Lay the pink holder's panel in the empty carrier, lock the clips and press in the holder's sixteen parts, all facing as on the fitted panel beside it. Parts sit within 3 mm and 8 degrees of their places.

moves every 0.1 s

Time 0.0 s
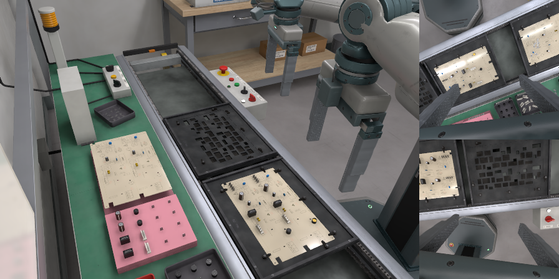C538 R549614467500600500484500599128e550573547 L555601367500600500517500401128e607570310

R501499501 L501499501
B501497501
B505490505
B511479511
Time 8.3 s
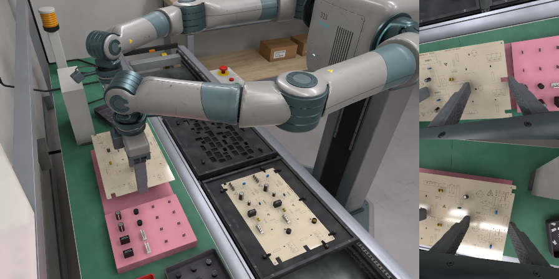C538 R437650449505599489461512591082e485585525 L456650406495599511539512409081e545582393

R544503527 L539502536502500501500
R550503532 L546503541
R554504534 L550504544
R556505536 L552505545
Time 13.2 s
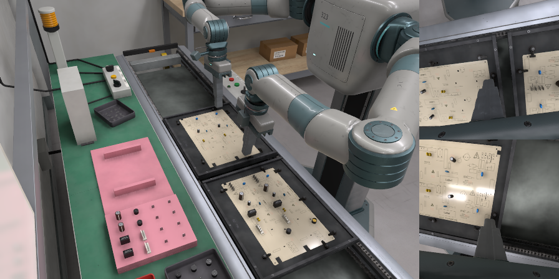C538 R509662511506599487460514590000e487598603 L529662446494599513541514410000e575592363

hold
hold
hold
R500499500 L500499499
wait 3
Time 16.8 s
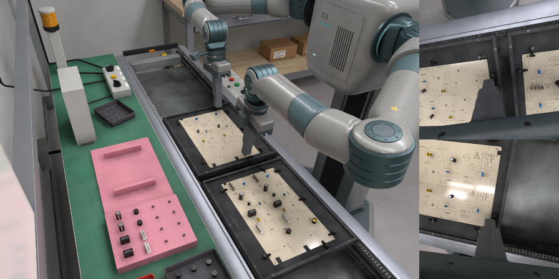C538 R509662511506599487459514590000e487597602 L529662445494599513541514410000e575591363

hold
hold
R501505500 L500505500
R501510500 L500510499
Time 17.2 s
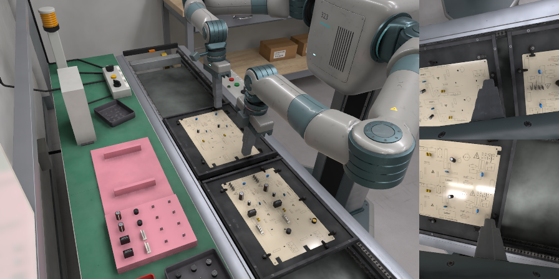C538 R509663511506599488459514590000e487597602 L529663445494599513541514410000e575592363

R502510500 L500510500
R502506499
R502503496 L500502504
R502503493 L500502507
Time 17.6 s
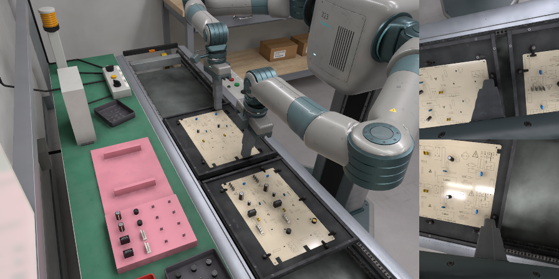C538 R509665511505599488459513590000e487598602 L529664445494599512540513410000e575593364

R502503490 L500502510
R500503489 L502503511
R498503489 L504503509e495501504
R497504490 L505503507
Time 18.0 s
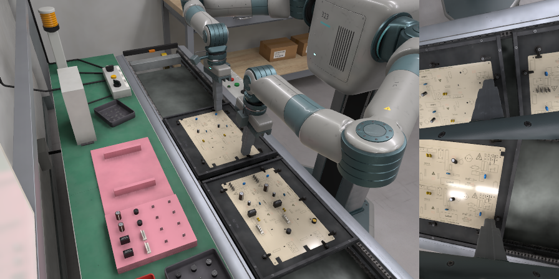C538 R509664508505599489460513591000e486599599 L529664448494599512540513409000e572593365

R495503493 L506503506
R495503495 L507503505
R494503495 L508502504
R494503496 L508502504
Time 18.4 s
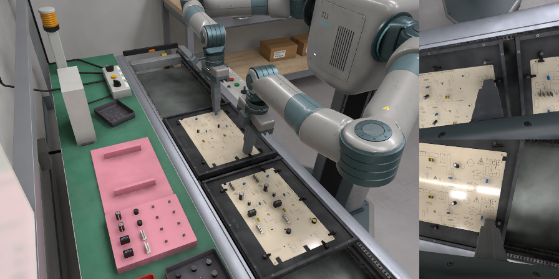C538 R507664507506599488459513590000e486599598 L531665450494599512540514410000e572593366

hold
R497502498 L504500501
R499496499 L502494500
R502491499 L504488500
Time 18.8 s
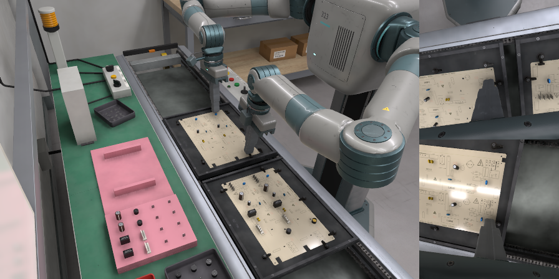C538 R506664506506599488459514590000e486599598 L532664450494599513540514410000e572593365

R515489499503500502500 L516486502497500498500
R533490500506500504500 L530490504493500497500
R546497500509500505500 L541497507490500496500
R547504500510500505500 L543504507490500496500
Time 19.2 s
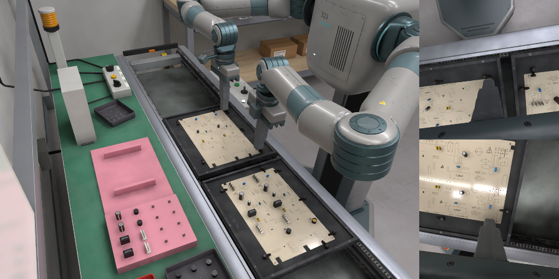C538 R517662506502600495459506591000e483598590 L541662451497600505541506409000e570590367

R534511500e493506459 L531511505493500496500
R518514500504500502500e497508477 L516515502496500497500
R501511498 L500512498e498505502
R491506496 L491506496
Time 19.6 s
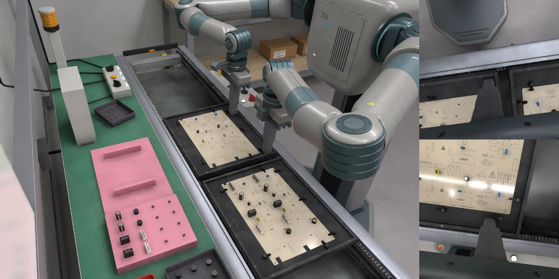C538 R523666506500600500459500591000e481600580 L546666452500600500541500409000e566593370

R485501494 L486501494
R484500494 L484499494
R484499495 L484499494
R485499495500500500500 L485499495
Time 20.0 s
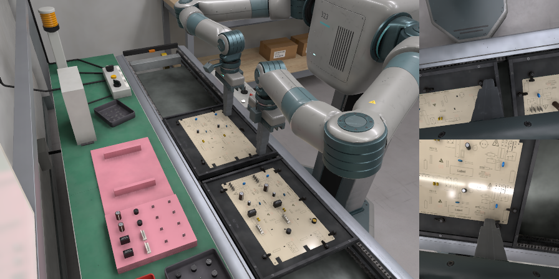C538 R517666504500600500459500591000e481600581 L541666450501600500541500409000e566591370

R488499499 L489499499
R492499502 L492499503
L496499505
R499498503
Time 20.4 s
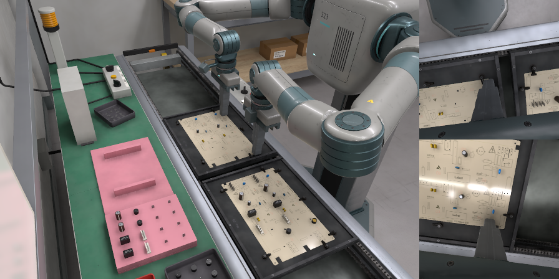C538 R514666504500600500459500591000e481599582 L538666450501600500541500409000e565591371

R501492501 L500493501
R503486497 L498487498
R512485486 L483485495
R522489475 L466489492
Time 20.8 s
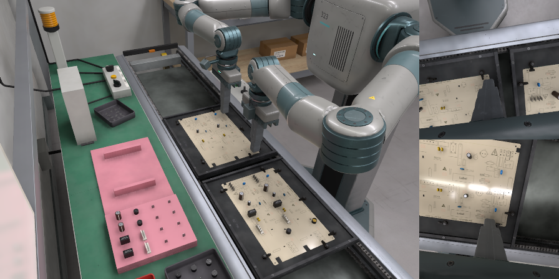C538 R516662502500600500459500591000e481597581 L535662449500600500541500409000e565589370

R529494467 L452494490
R531497464 L446496488e488493510
R532499464 L445498488
R533501465 L445498489
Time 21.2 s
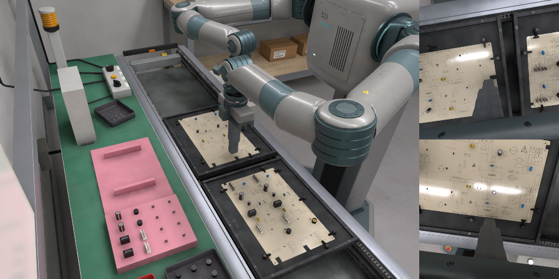C538 R525662490500600500459500591000e479598563 L517661446501600500541500409000e562587373

R533503465 L445500489
R530504467 L444501489
R522503476 L444503489
L447504490
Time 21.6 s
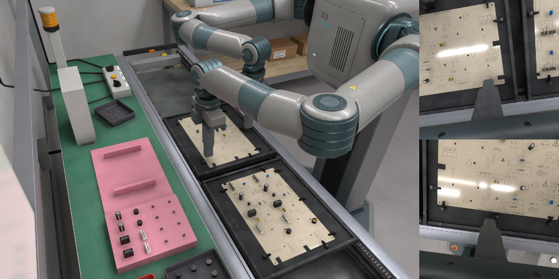C538 R534663480500600500459500591000e481601546 L498662442501600501541500409000e556587379

L463503493
L481501497
hold
hold
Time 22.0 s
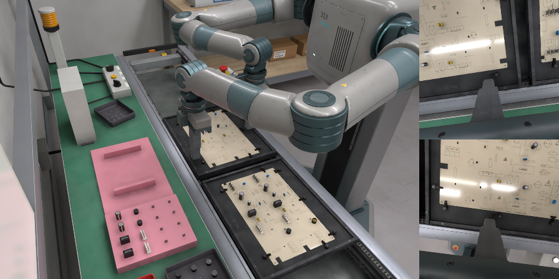C538 R535663480500600500459500591000e481601544 L491663441501600500541500409000e552588383

hold
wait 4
R500500501
hold
hold
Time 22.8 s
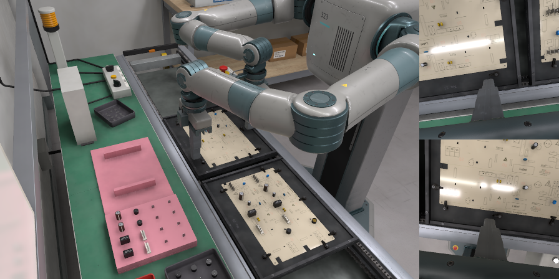C538 R535663480500600500459500591000e481601545 L491663441500600500541500409000e553588383

hold
R500499502 L500505501500499500500
R499500503500499500500 L501511501
R499505503 L506511504
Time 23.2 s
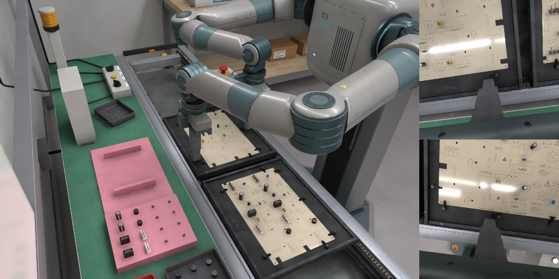C538 R534663480500600500459500591000e481601545 L491665441501600500542500409000e552589383

R499510501 L511506506
R495510498 L516501507
R490505495 L518499507
R486501494e498495506 L517499506
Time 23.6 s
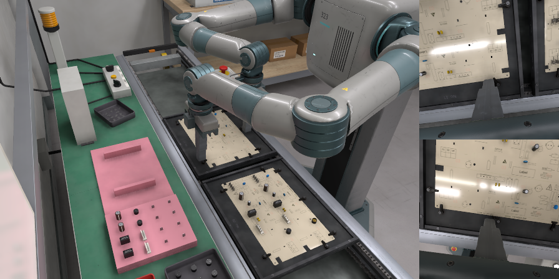C538 R532666479500600500458500591000e481603546 L496666443500600500542500409000e554590382

R484500494 L515499505
R484500494 L512499501500500500500
R486499495 L510499498
R489499499
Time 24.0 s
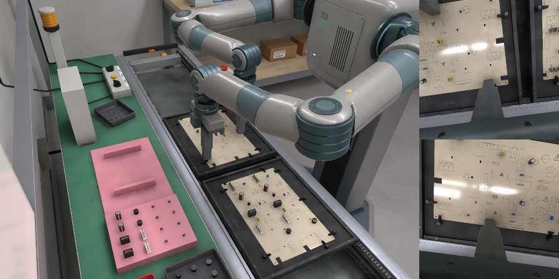C538 R527666477500600500458500591000e481601548 L499666443500600500542500409000e555590380

R493499503 L504498498
R496499505 L502492500
R498498503 L501486502
R499492501 L500485501
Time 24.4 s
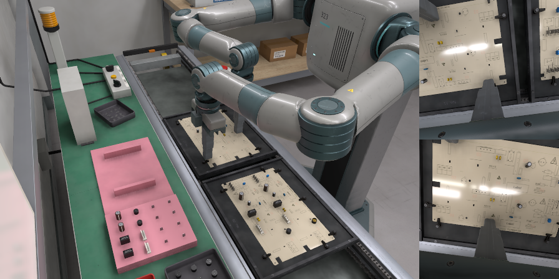C538 R525666478501600500458501591000e481601550 L500665443500600500542500409000e556589379

R497486500
R482485503
R465489507
R450494512
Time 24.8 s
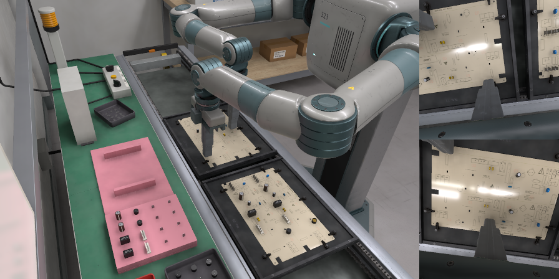C538 R520662479500600500458500591000e480598553 L499662443500600500542500409000e555588380

R444496514
R443497514
R443498513 L501499501
R443499513
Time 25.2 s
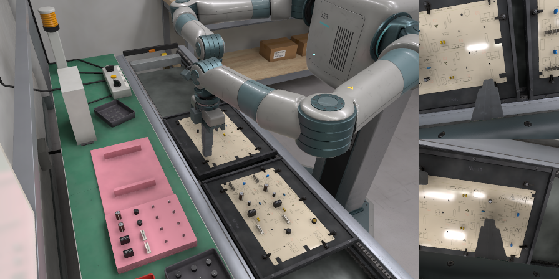C538 R501662483501600500458500591000e479595565 L499662443500600500542500409000e555588380

R443500513
R443501513
R443502513
R443503513
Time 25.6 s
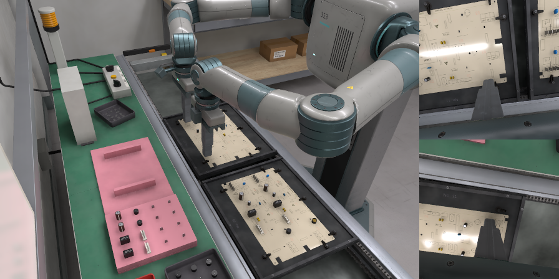C538 R480662488501600500458500591000e479594572 L499662443500600500542500409000e555588380

R446503512
R462501509
R480500505
hold
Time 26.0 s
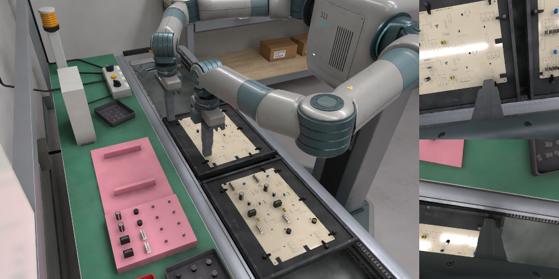C538 R467663491501600500458500591000e480594575 L499662443500600500542500409000e555588380

hold
hold
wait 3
R502498499
hold
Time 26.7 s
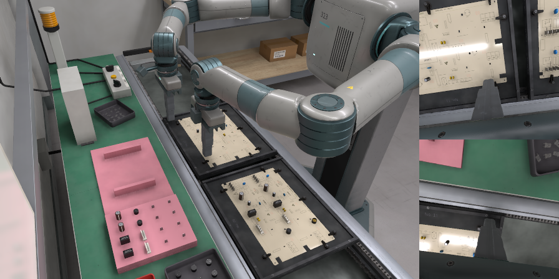C538 R467663491500600500458500591000e480594575 L499662443500600500542500409000e555588380

hold
hold
hold
R501506500 L499487496500497500516
R502511501500499500500 L497477491500494500500
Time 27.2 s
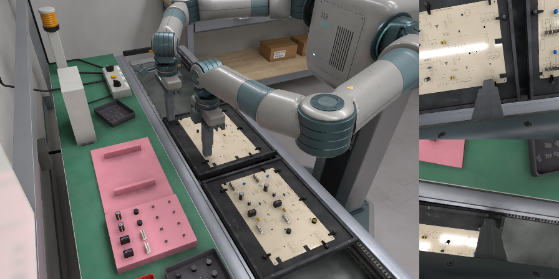C538 R467663491500600500458500591000e480594575 L499662443500600500542500409000e555587380

R507511503 L494475485500488500500
R513506505 L493483481500482500500
R517501507 L492490477500478500500
R518500507 L491494474500477500500
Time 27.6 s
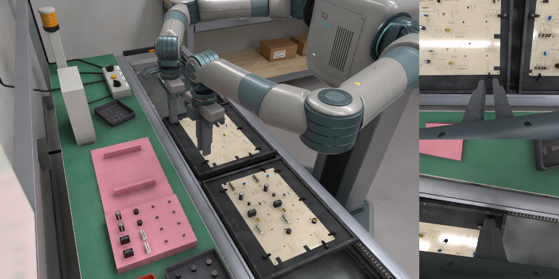C538 R470666492500600500457500590000e480596577 L497655438500600500558500418016e557584378

R517499506 L490495473500476500500
R516499505 L490496473500476500500
R513499501 L490496474500476501500e506496494
R510499498 L489496473499477501500
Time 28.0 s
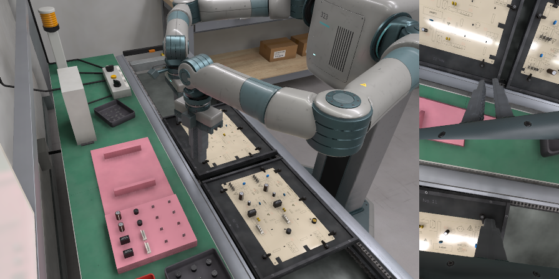C538 R476666494500600500457500590000e480596579 L493654429500600501578500437016e559583375

R506499496 L489495473499477501500
R503497497 L489495473500477500500
R502491499 L490495473500476500500
R501483502500500500536e499489501 L490496473500476500500
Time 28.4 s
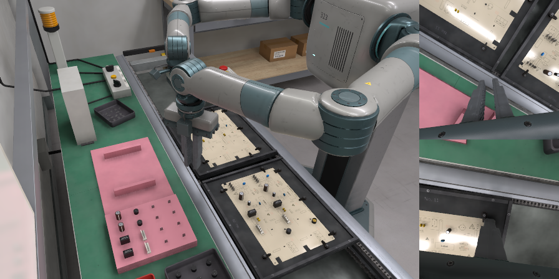C538 R477666493500600500458500591000e480596578 L489653420500600500592500460016e561582374

R501470505 L490495473500477500500
R502462510 L490495473500477500500
R504457520 L490496474500477500500
R506456531 L490496474499476501500
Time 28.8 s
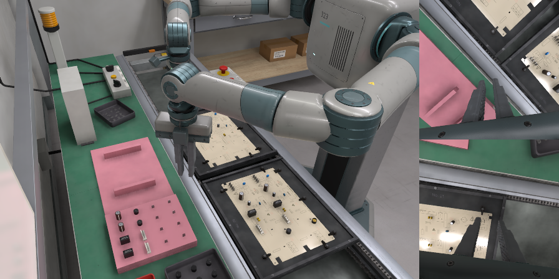C538 R477657495500600500458500591036e480590581 L486652412501600501599500483016e562581373

R508455539 L490495474499476501500
R509457543 L490495474499476501500
R510456543 L490495474500477500500
R509458543 L489496473500477500500
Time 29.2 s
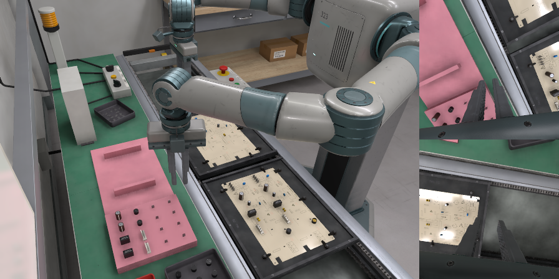C538 R479642507500600500458500591036e483582594 L482651403500600500599500511016e562581373

R508462538 L489496473500477500500
R507469531 L490497474499477501500
R505480520 L492503479499481501500
L494509484499486501500
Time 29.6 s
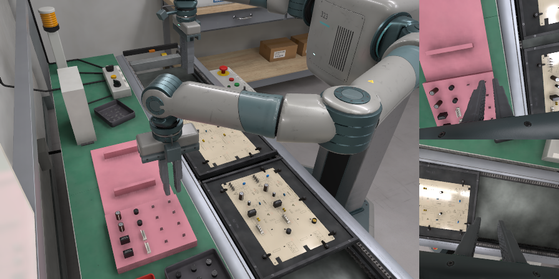C538 R481630520500600500458500591036e487577604 L478650394500600500593500537016e561581374

R502497503 L497510490500492500500
hold
R501499500500500500500
hold
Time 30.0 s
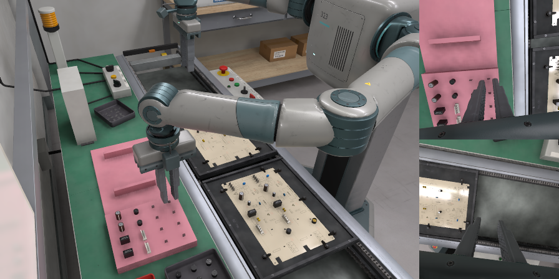C538 R482629521500600500458500591036e487577604 L477653391500600500589500546016e561582374

hold
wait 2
L502499499
L503499498 B500501498
L505499496500499500500 B499501495
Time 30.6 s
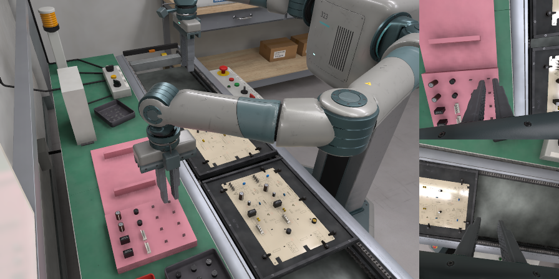C538 R482629521500600500458500591036e487577605 L477652391500600500589500546016e561582374

L506499493500498500500 B499501493
L508499491 B499502492
L509498489500497500500 B499502490
L511499487500497500500 B498502488
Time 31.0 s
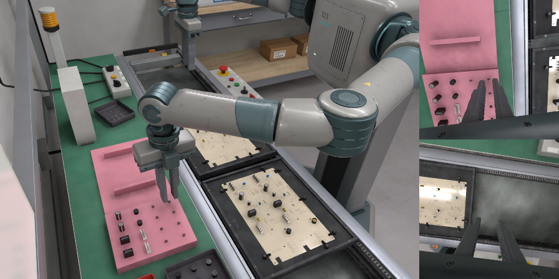C538 R483629524500600500460500591036e490577607 L476652391500600500589500546016e560582373

L513499485500496500500 B498502486
L514499483500496500500 B498503484
L515499481500496500500 B497504483
L516499480500496500500 B497504482
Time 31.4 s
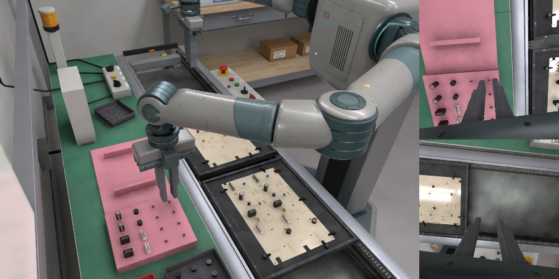C538 R485629530500600500464500593036e496577613 L476652391500600500589500546016e559582371

L518499478500495500500 B497504481
L519499477500495500500 B497504479
L519499475500495500500 B497504478
L520499474500495500500 B497504477
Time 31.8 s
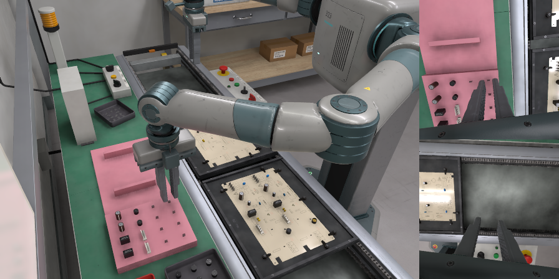C538 R488629537500600500470500595036e503577619 L476653391500600500589500545016e559582369

L521499473500494500500 B497504476
L522499473500494500500 B497505476
L522499472500494500500 B497505475
L522499472500494500500 B496505475
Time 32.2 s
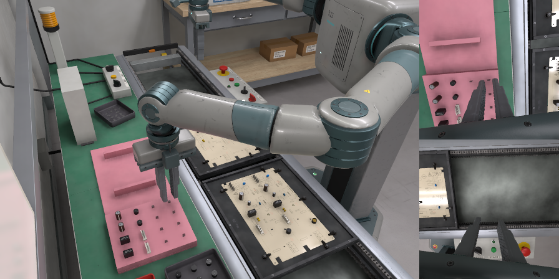C538 R491629545500600500476500597036e513577626 L476652391500600500589500545016e558582366

L522499471500493500500 B496505474
L523498472500493500500 B496505475
L523499471500493500500 B497505475
L523500472500494500500 B497504475
